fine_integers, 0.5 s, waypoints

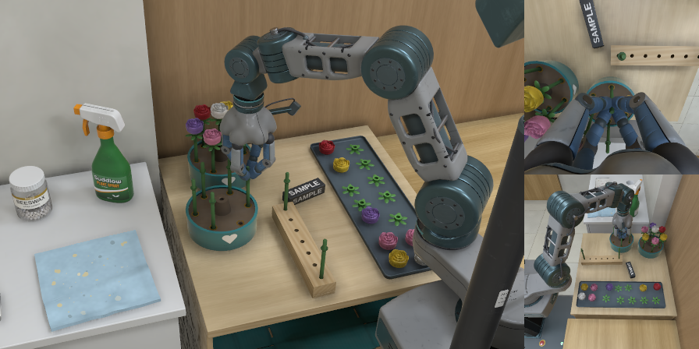R 522 329 153, 0 0 -100, -73 68 0, 3, tips 0 -11 158, 11 0 157, 0 11 158, -11 0 158. Base. Camera -561 643 1059, 74 -24 -63, -29 -96 2
52195,32862,15313,-12537,28786,-15,297,0,-1055,15771,1125,0,15742,0,1142,15777,-1102,0,15768,0,0,0

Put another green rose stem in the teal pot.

52200,32910,14143,-12530,28783,-11,0,0,-471,15475,211,0,15262,0,106,15212,-163,0,15284,0,0,-1
